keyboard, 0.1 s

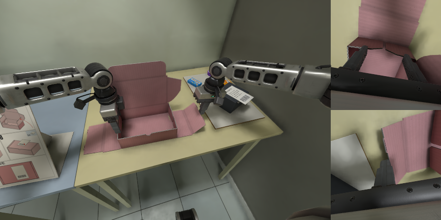R 162 445 409, -12 99 -3, -97 -12 -22, 0. L -189 424 335, 0 100 0, -22 0 98, 78. Base. Head -10 47. Camera 501, 0 73 68, 100 0 0

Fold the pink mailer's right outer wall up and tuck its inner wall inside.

-
